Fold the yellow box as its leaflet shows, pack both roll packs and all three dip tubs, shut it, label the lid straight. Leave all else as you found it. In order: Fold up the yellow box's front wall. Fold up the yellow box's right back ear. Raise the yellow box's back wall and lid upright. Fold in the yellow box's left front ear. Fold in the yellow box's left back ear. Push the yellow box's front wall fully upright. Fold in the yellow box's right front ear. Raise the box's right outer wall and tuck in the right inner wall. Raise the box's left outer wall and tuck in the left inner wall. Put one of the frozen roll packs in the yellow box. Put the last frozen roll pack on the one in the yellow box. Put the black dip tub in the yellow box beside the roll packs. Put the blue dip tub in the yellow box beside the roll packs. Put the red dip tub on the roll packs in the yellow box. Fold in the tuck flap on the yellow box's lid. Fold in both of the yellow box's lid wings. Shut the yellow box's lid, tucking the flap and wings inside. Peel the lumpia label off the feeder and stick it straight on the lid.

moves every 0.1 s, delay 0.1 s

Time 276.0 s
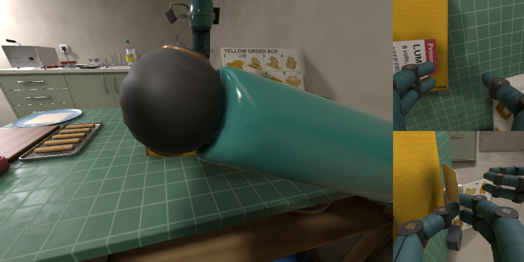C526 R504518333512521597499402521000t500494645i512507647m488507646e569523275 L503503365500598521499479598059t500539645i512462646m488462647e453459298 E500526

hold
R501501500
hold
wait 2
R499501500500501500500 L500508500
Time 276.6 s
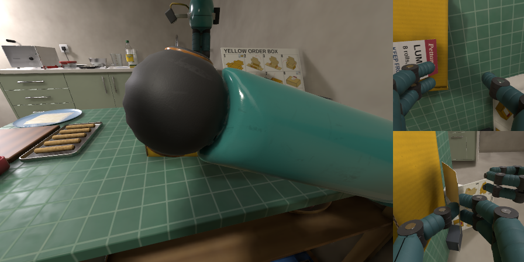C526 R504519333512521597500402521000t500494645i512507647m488507646e570523275 L503503365500598521499479598059t500539645i512462646m488462647e453459298 E500526

R498503501 L500518500
R498505502500502500500 L500526500
R498506502 L501529499500501500500
R498508502500501500500 L501532499
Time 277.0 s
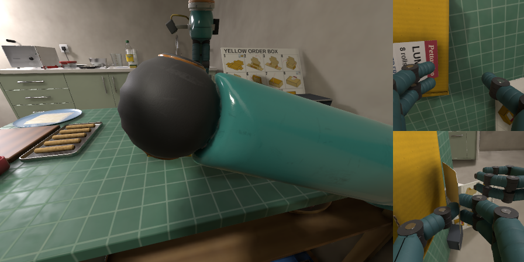C526 R503520334514521597500402521000t500494645i512507647m488507646e568524274 L503512365500598521499479598059t500539645i512462646m488462647e452464298 E500526

R499510503 L500533500
R500511503 L501526500
R501510503 L500516500
L500511500
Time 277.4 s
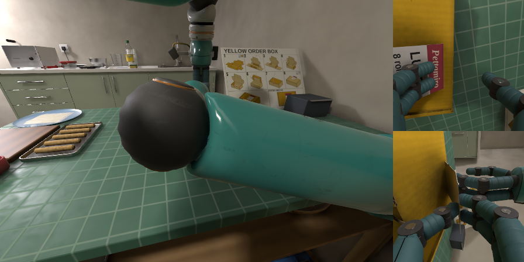C526 R503525335515521597500402521000t500494645i512507647m488507646e568525273 L503524365500598521499479598059t500539645i512462646m488462647e452471298 E500526

R500502500 L500510500
L500509500
L500508500
Rt500510495m500490495 L500509500
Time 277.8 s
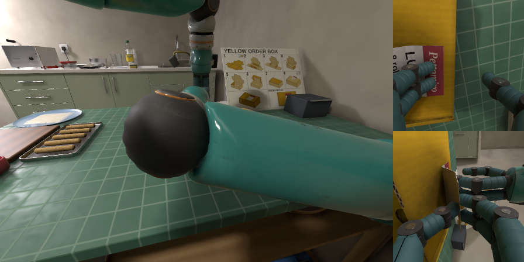C526 R503526335515520597500402521000t500494645i512506647m488507646e568525273 L503527365500598521499479598058t500539645i512463646m488463646e453472298 E500526

L500510500i500499501m500498501
L500510501
L500510501
Li500497502m500496502
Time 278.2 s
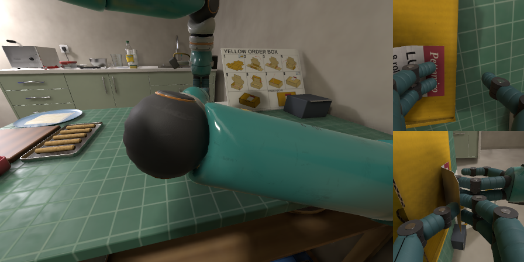C526 R503526335515521597500402521000t500494645i512506647m488507646e568525273 L503528365500598520500480598057t500539645i512464646m488464645e453472298 E500526

hold
Li500496502m500495502
Li500495502m500494502
R500499502
Li500494502m500493502
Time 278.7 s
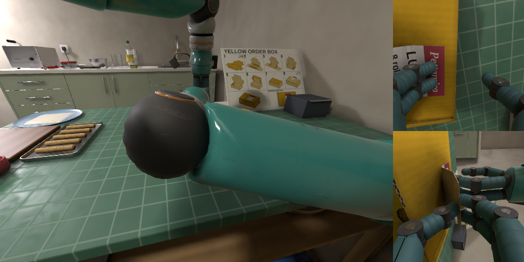C526 R503526335515521597500402521000t500494645i512506647m488507646e568525273 L503528365500598520500480598057t500539645i512464646m488464646e453472298 E500526

R500499502 Lm500493502
Li500494502m500492502
hold
Li500493502m500492502
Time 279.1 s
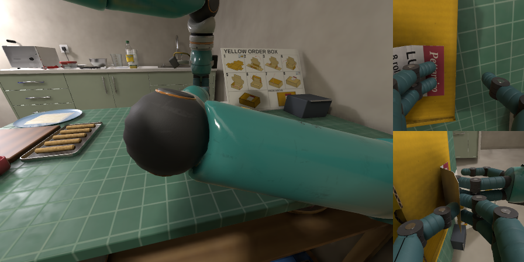C526 R503525336515521597500402521000t500494645i512506647m488507646e568525273 L503528365500598520500480598058t500539645i512463647m488464647e453472298 E500526

Rt500505498i500495498m500495498
R500499501t500499500i500499500m500499500 Lm500491501
Rt500498500i500502500m500502500 Li500493501
Rt500497500i500503500m500503500 Li500492501m500491501
Rt500496500i500504500m500504500 Lm500490501
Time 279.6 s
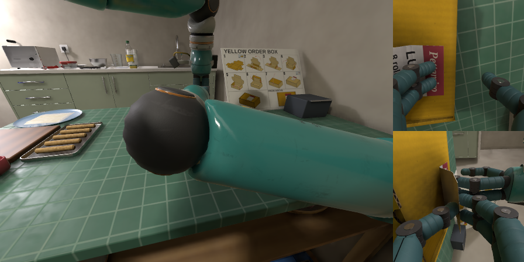C526 R503525336515520597500402521000t500492645i512508647m488508646e568525273 L503527365500598520499480598058t500539645i512463647m488463647e453472298 E500526

Rt500493500i500507500m500506500
Rt500492500 Li500492501
Rt500493500 Lm500490501
Rt500494501 Li500492501
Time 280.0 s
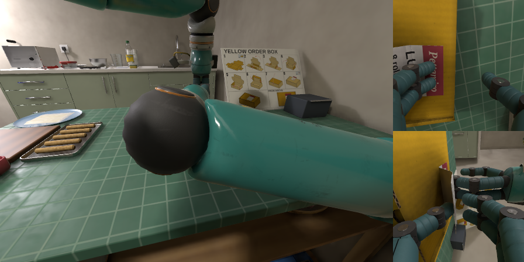C526 R503525336515520597500402521011t500485645i512514647m488514646e568525273 L503527366500598520499480598059t500539645i512463647m488463647e453472298 E500526

Lm500490501
Rt500496501 Li500492501
R500501502
hold
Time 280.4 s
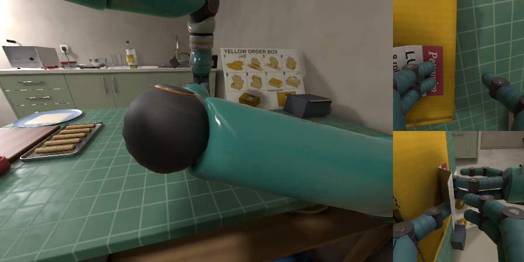C526 R503525336515521597500402521014t500483645i512514647m488514646e568525273 L503527366500598520499480598059t500539645i512462647m488463646e453472298 E500526

R500500502 Li500491501m500489501
R500501503t500499501
R500501503
R500501502t500501501
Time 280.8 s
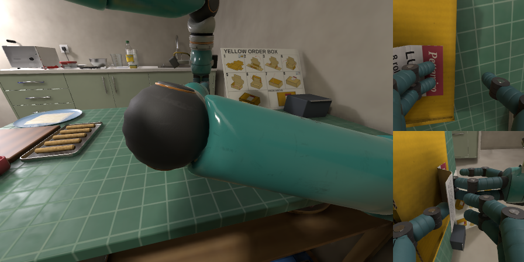C526 R503524336515521597500402521016t500482646i512514647m488514646e567525273 L503527366500598520499480598059t500539645i512462647m488462646e453472298 E500526

R500500499t500501500
R500499493t500502500e501499501
R500497487t500502499e500503497
R500496486t500502499e498509491
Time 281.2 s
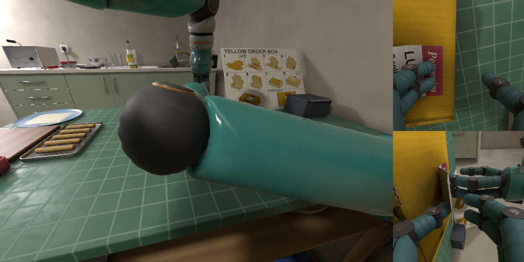C526 R503524333515521597500402521016t500481647i512515647m488514646e568525273 L503527366500598520499480598060t500539645i512461647m488461646e453472298 E500526

R500497487t500504498e497510489
R500497490t500506498e498507492 Li500495501
Rt500508497e498504496 Li500499501m500498501
Rt500509497 Li500501501m500500501
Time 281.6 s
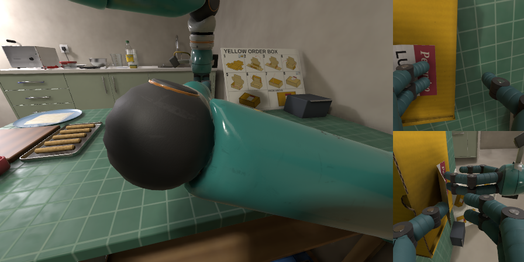C526 R503523330515520597500402521018t500479647i512515647m488514646e567528270 L504527365501598519500481598066t500539645i512456647m488455646e454472298 E500526

Rt500510496 Li500503501m500501501
Rt500511496 Li500503501m500502502
L498512502i500504501m500504502
Rt500511496 Li500505501m500505502
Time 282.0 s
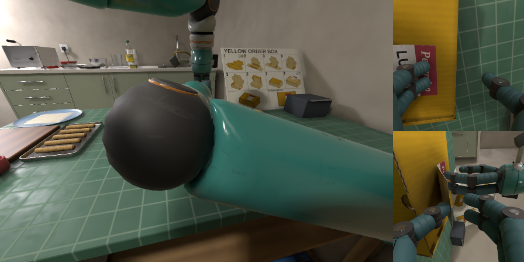C526 R503523330515520597500402521015t500482647i512515647m488514646e567528270 L504527365501598519500481598065t500539645i512457647m488456647e454472298 E500526

R499500500 Li500506500m500505501
R499502504t500510496 Li500506500m500506501
R499503504t500508496 Li500507500m500506501
Li500506500m500507501
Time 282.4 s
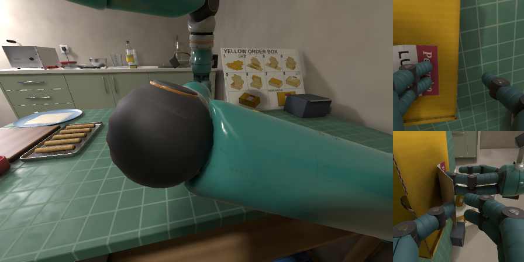C526 R503524331515520597500402520009t500488644i512515647m488514646e567528270 L504527365501598518500482598062t500539645i512461647m488458646e453472298 E500526

R499500497t500503498 Li500505500m500507501
R499497492e498505494 Lm500508501
R499496492t500503498e497506493 Li500499500
R499497495t500505497 Li500498500m500510502
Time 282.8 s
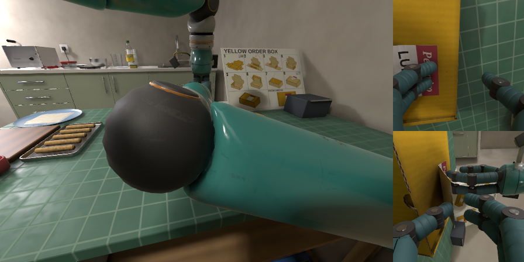C526 R503523329515521597500402521014t500483646i512515647m488514646e567530268 L504527365501598518500482598060t500539645i512465647m488457646e453472298 E500526

Li500497500
Lm500512502
Rt500508497
Lm500513501
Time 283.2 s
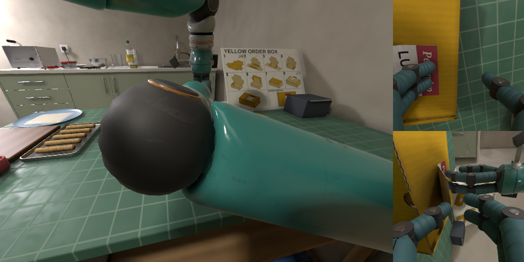C526 R503523329515520597500402521014t500483645i512515647m488514646e566530268 L504527365501598518500482598061t500539645i512462647m488458647e453472298 E500526

Rt500506498 L498513504m500513501
Rt500498501 L498514505m500511501
Rt500495502e499504495 L498515506m500511501
R500502500 L498515507
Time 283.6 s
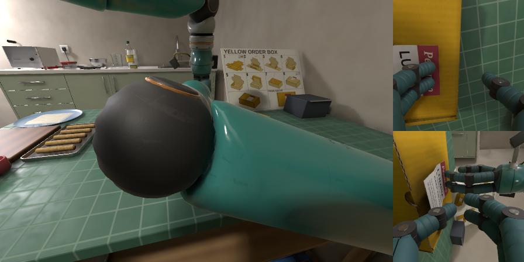C526 R503522328515520597500402520010t500487644i512515647m488514646e566531267 L504528365501598518500482598060t500539645i512463646m488461646e454472298 E500526

R500502496e497508490 L498515508i500499500
R500502495e497510488 L498515509m500512501
R500502495e498508489 L498515509
R500501497e498505493
